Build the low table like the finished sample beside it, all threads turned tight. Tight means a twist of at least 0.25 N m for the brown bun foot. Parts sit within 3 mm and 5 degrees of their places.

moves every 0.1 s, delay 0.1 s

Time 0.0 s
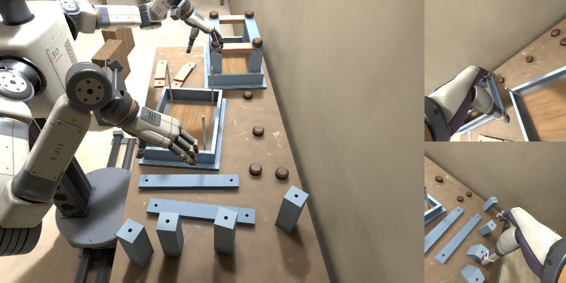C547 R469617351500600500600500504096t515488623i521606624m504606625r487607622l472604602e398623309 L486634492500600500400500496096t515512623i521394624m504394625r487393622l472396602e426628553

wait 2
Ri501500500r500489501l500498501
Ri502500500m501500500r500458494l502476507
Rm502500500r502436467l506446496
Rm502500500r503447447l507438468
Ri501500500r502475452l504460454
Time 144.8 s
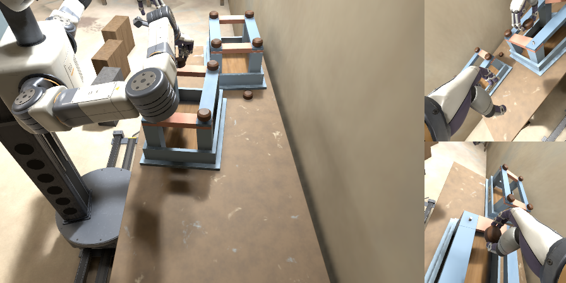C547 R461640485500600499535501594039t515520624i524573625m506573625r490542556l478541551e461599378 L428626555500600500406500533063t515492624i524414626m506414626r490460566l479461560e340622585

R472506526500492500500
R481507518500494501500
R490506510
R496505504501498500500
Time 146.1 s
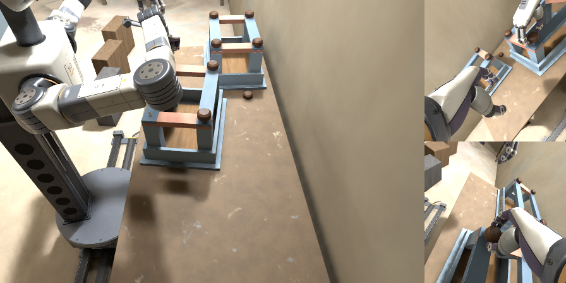C547 R449644496500600500524500597039t515520624i524573625m506573625r490542556l478541551e462601391 L428626555500600500406500533063t515492624i524414626m506414626r490460566l479461560e340622585

R500504500
R500504500
R500503500500501499500
R501501500500505499500
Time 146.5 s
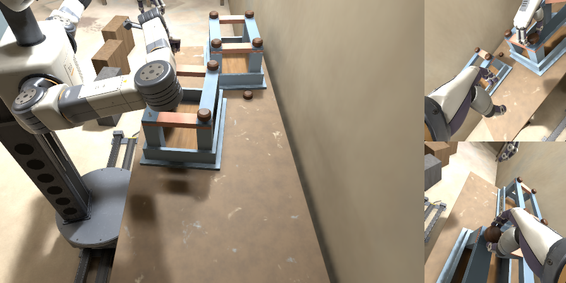C547 R449646496500600500524500597039t515520624i524573625m506573625r490542556l478541551e462602391 L428626555500600500406500533063t515492624i524414626m506414626r490460566l479461560e340622585

R500501501500509500500e498492503
R499501501500511500500
R498501500500512500500
R499502499500512500500
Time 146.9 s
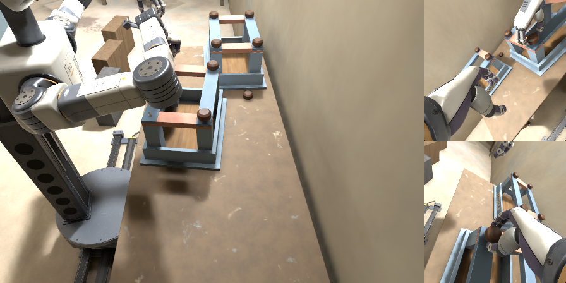C547 R449646496500600500534500594038t514520624i524573625m506573625r490542556l478541551e462599392 L428626555500600500406500533063t515492624i524414626m506414626r490460566l479461560e340622585

R501502498500511500500
R501502499499508500500
R500502500499504500500
hold
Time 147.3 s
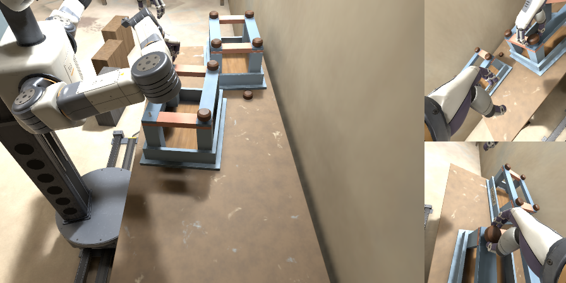C547 R449647495500600499549500587039t515520624i524573625m506573625r490542556l478541551e461597394 L428626555500600500406500533063t515492624i524414626m506414626r490460566l479461560e340622585

hold
hold
R500501500
R501502500
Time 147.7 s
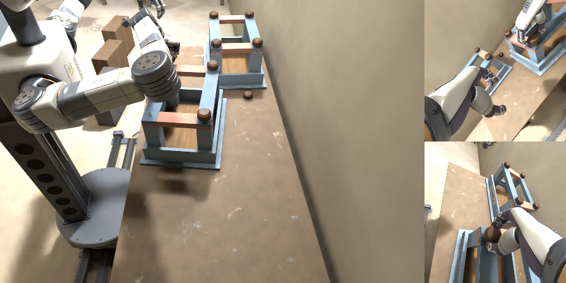C547 R449647496500600499549501587039t514520624i524573625m506573625r490542556l478541551e461597394 L428626555500600500406500533063t515492624i524414626m506414626r490460566l479461560e340622585

R501503500
R500503500500500499500
R500503500
R501502500500503499500
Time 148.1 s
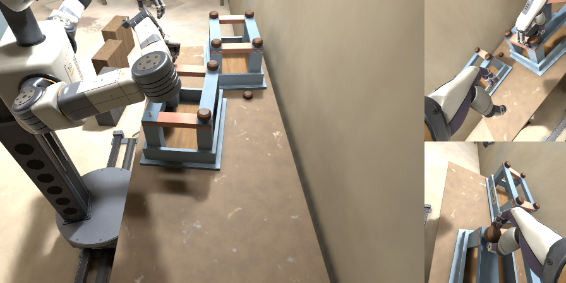C547 R449648496501600499549501587039t515520624i524573625m506573625r490542556l478541551e461597394 L428626555500600500406500533063t515492624i524414626m506414626r490460566l479461560e340622585

R501502500499519500500e496488512
R501502500499536501500
R501502500499544500500
R501501500500546500500e487483538
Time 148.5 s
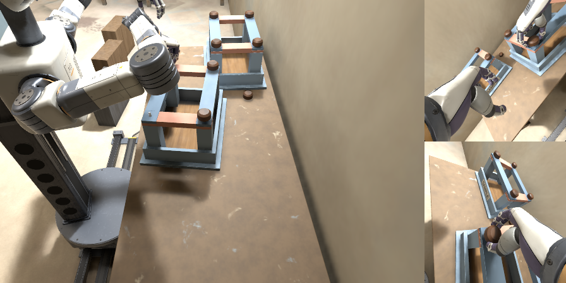C547 R449649496500600499570501571038t514519624i524573625m506573625r490542556l478541551e460593400 L428626555500600500406500533063t515492624i524414626m506414626r490460566l479461560e340622585

R501501500500546500500
R501502500499546500500
R501502500499545500500e485495539
R501501499499545500500t503515498i498492499m501493498r500501499
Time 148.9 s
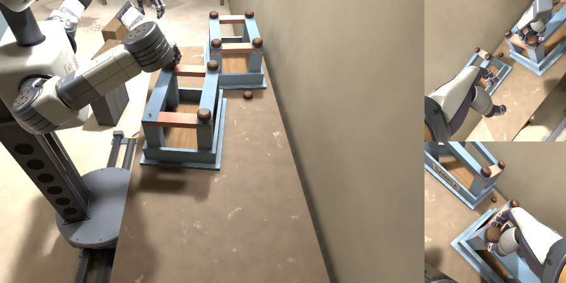C547 R449649496499600499599501511038t514519624i524573625m506572625r490542556l478541551e454588416 L428626555500600500406500533063t515492624i524414626m506414626r490460566l479461560e340622585

R501501499499546500500
R501502500499542500500
R500501500500526500500
R500501500500510500500
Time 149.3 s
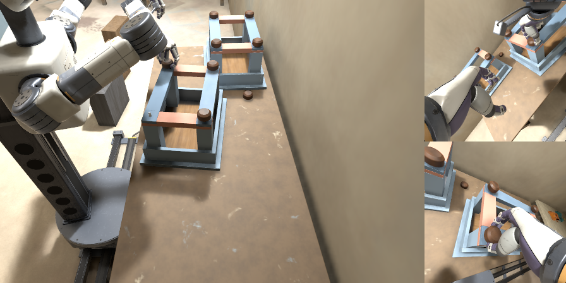C547 R449649495499600499586501449039t514518624i523572625m507572625r490543556l478541551e449589430 L428626555500600500406500533063t515492624i524414626m506414626r490460566l479461560e340622585

hold
hold
Rt503512498i499495499m500496499 Lt500496501i500503500m500503500
Rt501504500i500498500m500499500 Lt500492500m500503499
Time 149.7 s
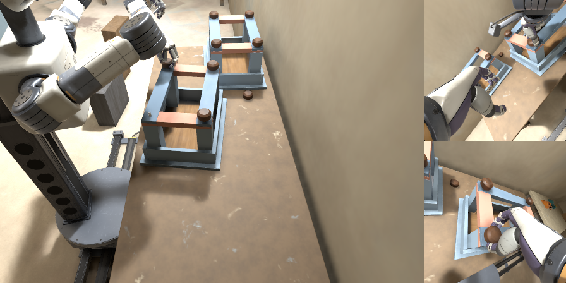C547 R449649495499600499581500441039t514518624i523572626m507572625r490543556l478541551e448590431 L428626555500600500406500533063t515492624i524414626m506414626r490460566l479461560e340622585

Rt500499500i500501500m500501500 Lt500497500m500503500
Rt500497500i500503500m500503500 Lt501491499i499504499m500505499r500500499l500500499
Rt500495500i500505500m500505500 Lt500502500i500501500m500501500r500500501l500501500
Rt501489500i500513500m500513500r500498504l500499504 Lm500499500r500500501
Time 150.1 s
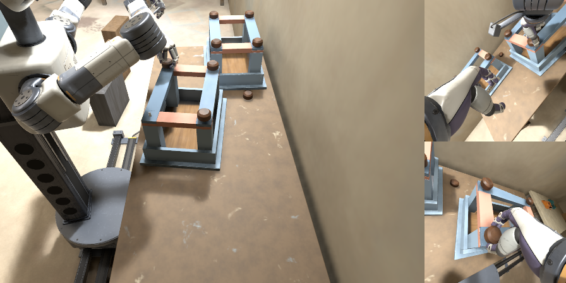C547 R449649495499600499581500441043t514516625i523574626m507574625r490543556l478541551e448590431 L428626555500600500406500533051t515485624i524419625m506419625r490460566l479461559e340622585

Rt501491500i500510500m499511500r500499503l500499503 Lr500500501l500500501
R500500500t501495500m499507500r500498507l501498506 Lm500499500
Rr500499504l500499503
Rt500501500l500500503
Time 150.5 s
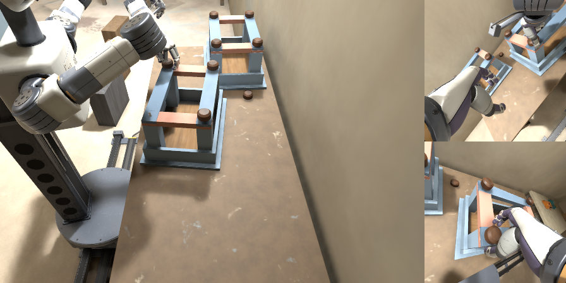C547 R449649495499600499581501442063t515507625i523585626m506585625r490541561l478540555e448590431 L428626555500600500406500533056t515488624i524418626m506418625r490460567l479461560e340622585

Rr500500502l500500502
Rt500501500r500500502
R500499500
R501494499r500500502l501500501 L501500500
R501488497500499500500l501500501
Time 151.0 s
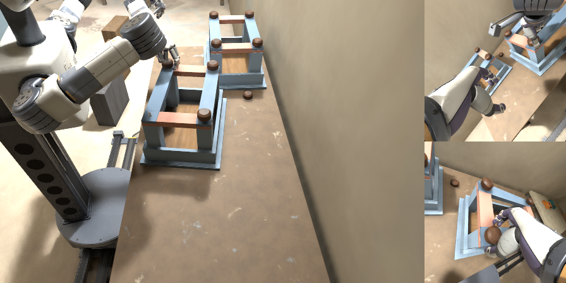C547 R450649495499600499581501442062t515508625i523585626m506585625r490540564l478539558e448590431 L428626555500600500406500533056t515489624i524418626m506418625r490460567l479461560e340622585

R504479492500498500500r500500502e499485489
R506471486500497500500l500500501e499479481 L501500499
R510464478500495500500e496468471 L505500497
R512461473500494500500e495466464 L511500495500499501500
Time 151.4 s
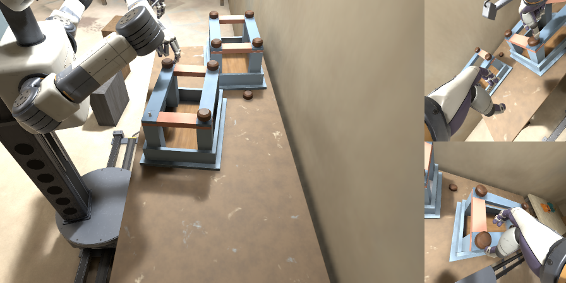C547 R451639491499600499583501445062t515508625i523585626m506585625r490540566l479539559e448584427 L429626555500600500406500533056t515489624i524418626m506418625r490460567l479461560e341622585

R514459469500493500500e491463459 L522500490500498500500
R515460468500492500500e483459457 L533500486500497500500
R516460467500492500500e478460456 L542500482500497500500
R516462466500493500500e484473456 L547500480500497500500
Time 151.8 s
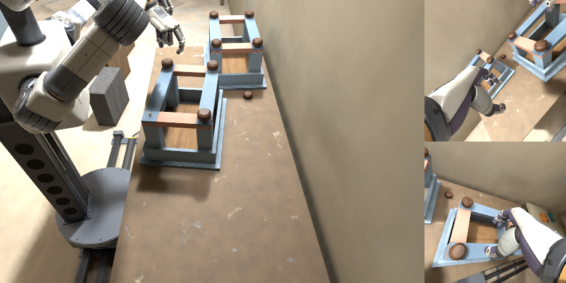C547 R458621478499600499589500454062t515508625i523585626m506585625r490540566l479539560e443568410 L440626551500600500405500530056t515489624i524418626m506418625r490460567l479461560e355627586

R516467464500493500500e492486456 L549500479500496500500
R518474462500492500500e490488454 L550500478500496500500
R520483458500492500500e491494452 L550500478501496500500
R520489454500493500500e496504449 L550500479501496500500
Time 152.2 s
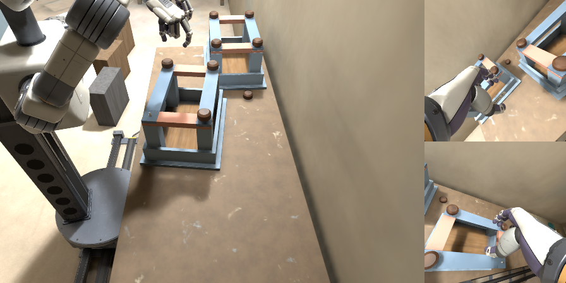C547 R465608462499600499593501465062t515508625i523585626m506585625r490540566l479539560e438559391 L461626542499600499403500525056t515489624i524418626m506418625r490460567l479461560e380630581

R521496452500493500500e500512448 L549500479500496499500
R523500452500492500500e500516448 L550501479500496499500
R523500452500492499500e498519449 L550501479500496499500
R522500451500493499500e495521451 L550500479500496499500
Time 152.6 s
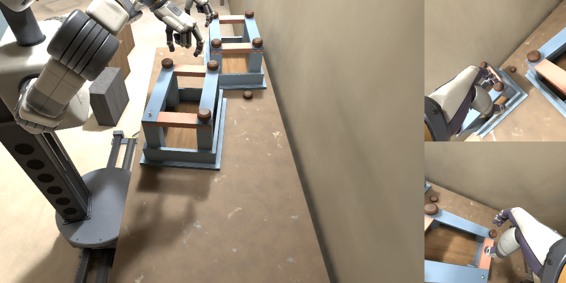C547 R474606442499600500597501476062t515508625i523585626m506585625r490540566l479539560e437563368 L482626532499600499402499519056t515489624i524418626m506418625r490460567l479461560e400628571

R521501451500493500500e493523454 L548501480500496499500
R521500453500493500500e492524457 L548503480500496499500
R520500458500494500500e491522465 L546509481500496500500
R517500464500494500500 L543517483500496500500
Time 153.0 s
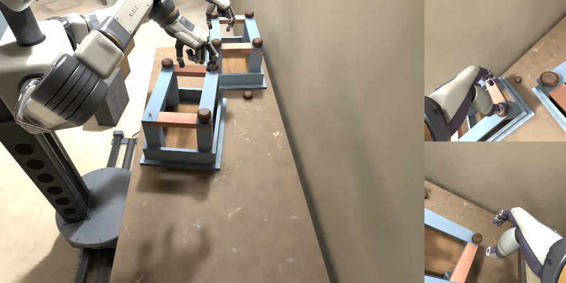C547 R484606421500600500599500486062t515508625i523585626m506585625r490540566l479539560e434573348 L503627523499600499401499514056t515489624i524418626m506418625r490460567l479461560e415624557

R512500474 L540526485500496499500
R507500484500498499500 L537533486500496499500
R504500493 L534539487500496499500
R501500498500499500500 L533541488500496499500
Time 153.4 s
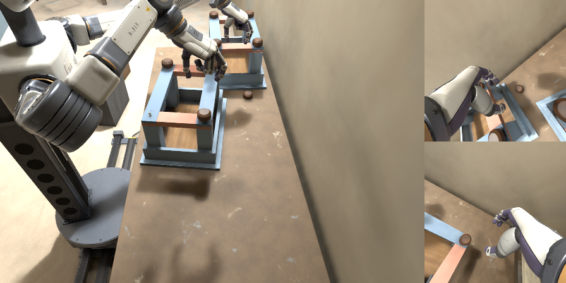C547 R488606411500600500600500491062t515508625i523585626m506585625r490540566l479539560e431580339 L520638516499600500400499508056t515489624i524418626m506418625r490460567l479461560e425624544

L530543489500496499500
L526545491500496499500
L519548494500496499500
L513551496500496499500
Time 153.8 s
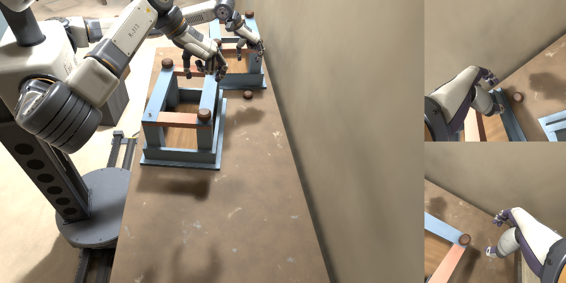C547 R488606411500600500600500492062t515508625i523585626m506585625r490540566l479539560e431580338 L532656511499600500400499502056t515489624i524418626m506418625r490460567l479461560e430629533

L506553499500496500500
L502552500500497500500e496521499
L500547501500497500500e496520499
L499539501e496517499
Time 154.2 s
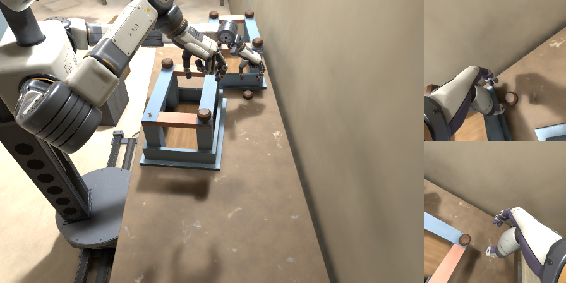C547 R488606411500600500600500492062t515508625i523585626m506585625r490540566l479539560e431580338 L534678510499600500400499497056t515489624i524418626m506418625r490460567l479461560e431638529

L500526500500498499500e497514498
L500515500e498509499
L500508499e499503499
L500502500
